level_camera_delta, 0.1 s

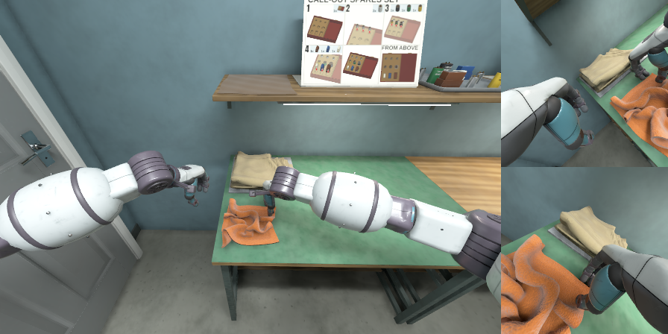R 78 600 520, 0 100 -4, -5 4 100, 30, tips 22 32 153, 30 82 155, 6 82 155. L -187 494 486, 3 99 10, -24 11 -97, 44, tips 21 -26 153, 30 -90 154, 6 -90 155. Base. Head 0 37. Camera 1403, 0 60 80, 100 0 0

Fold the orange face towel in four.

R500500497500500500491t500507500i500495500m500495500 L500500500500500500501t499500501i500500500m500500500 B500500500
